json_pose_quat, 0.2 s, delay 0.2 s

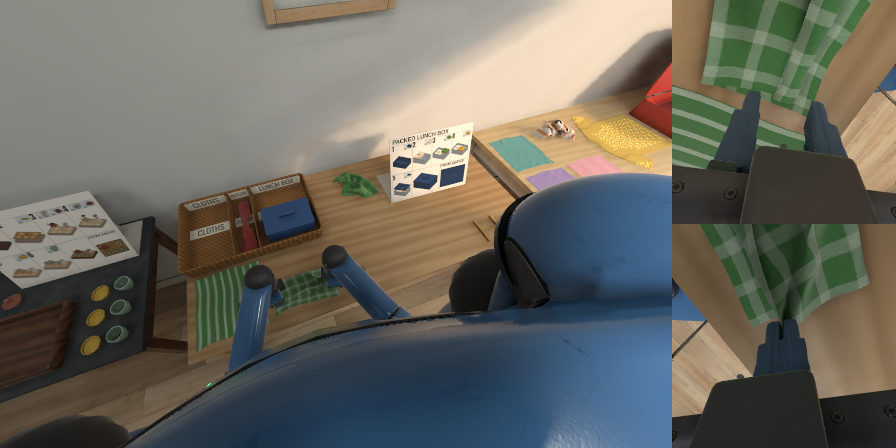R 336 -110 823, 0 0 -100, 96 -28 0, 2. L 351 106 826, 0 0 -100, -98 -19 0, 40. Base. Camera 94 -24 1656, 49 -18 -85, -35 -94 0
{"right": {"position": [0.336, -0.110, 0.823], "rotation": [0.001, -0.800, -0.600, 0.000], "gripper": 0.002}, "left": {"position": [0.351, 0.106, 0.826], "rotation": [0.000, 0.773, -0.635, 0.001], "gripper": 0.040}, "base": [0.000, 0.000, 0.000]}

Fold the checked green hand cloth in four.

{"right": {"position": [0.346, -0.115, 0.831], "rotation": [-0.002, -0.740, -0.672, -0.002]}, "left": {"position": [0.350, 0.105, 0.832], "rotation": [0.000, 0.767, -0.642, 0.001]}}
